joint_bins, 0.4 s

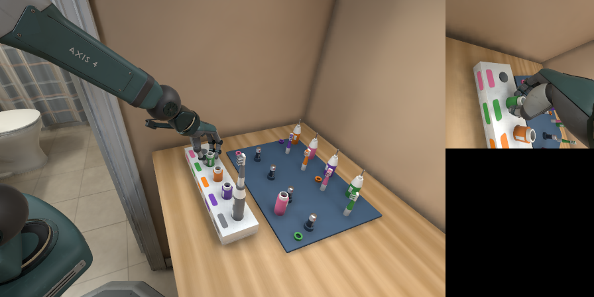R joints 24 5 130 7 -23, 480 -185 65, -4 -24 -97, 99 -10 -2, 21, tips 15 29 124, 21 65 125, 4 64 125. Torso joints 516. Base. Camera 53 -459 485, 70 38 -61, 49 -87 2

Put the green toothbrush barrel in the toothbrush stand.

132 130 123 138 179 16 128 128 128 128 128 128 128 128 128 128 128 128 128
